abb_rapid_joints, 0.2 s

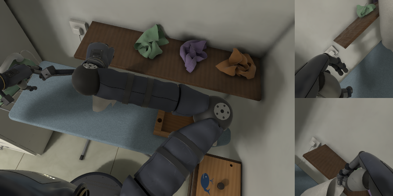R joints 94 35 -78 129 46 -89 80, 495 -39 1293, 32 9 -94, 93 19 33, 0, tips 14 38 126, 23 47 125, 6 48 126, -10 43 56, -22 42 51. L joints 2 57 -10 137 38 -61 30, 457 234 1118, 26 -11 -96, -91 30 -28, 35, tips 15 -22 124, 24 -71 125, 6 -72 125, -10 -40 66, -21 -39 60. Torso joints 865. Base. Camera 120 -253 1833, 47 5 -88, 22 -97 7
T_ROB_R: MoveAbsJ [94.2,34.8,-77.8,129.2,46.4,-89.2,80.4], vmax, fine, tool0;
T_ROB_R: g_MoveTo 0.0;
T_ROB_R: Set_thumb [13.8,37.6,125.7];
T_ROB_R: Set_index [23.1,46.9,124.6];
T_ROB_R: Set_middle [6.4,47.7,126.1];
T_ROB_R: Set_ring [-9.8,42.6,55.8];
T_ROB_R: Set_little [-21.8,41.5,51.0];
T_ROB_L: MoveAbsJ [2.2,56.6,-9.5,137.0,38.0,-61.4,29.8], vmax, fine, tool0;
T_ROB_L: g_MoveTo 34.9;
T_ROB_L: Set_thumb [15.1,-21.8,124.0];
T_ROB_L: Set_index [23.7,-71.1,124.8];
T_ROB_L: Set_middle [5.9,-72.3,124.8];
T_ROB_L: Set_ring [-9.8,-40.1,66.1];
T_ROB_L: Set_little [-21.4,-39.0,59.7];
Set_torso [865.1];
Set_base [0.0,0.0,0.0];

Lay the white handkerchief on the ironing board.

T_ROB_R: MoveAbsJ [95.2,30.5,-78.8,127.6,46.0,-97.7,86.7], vmax, fine, tool0;
T_ROB_R: Set_thumb [21.8,85.9,97.0];
T_ROB_R: Set_index [16.4,26.8,114.2];
T_ROB_R: Set_middle [3.1,26.1,111.6];
T_ROB_R: Set_ring [-9.9,42.8,55.5];
T_ROB_R: Set_little [-21.2,40.8,51.3];
T_ROB_L: MoveAbsJ [-1.5,58.1,-8.6,137.0,40.1,-55.2,26.2], vmax, fine, tool0;
T_ROB_L: g_MoveTo 28.9;
T_ROB_L: Set_thumb [15.2,-23.0,123.8];
T_ROB_L: Set_index [23.7,-70.8,124.8];
T_ROB_L: Set_middle [5.9,-71.5,124.7];
T_ROB_L: Set_ring [-9.8,-40.1,66.0];
T_ROB_L: Set_little [-21.3,-38.9,58.7];
Set_base [0.1,0.0,0.0];
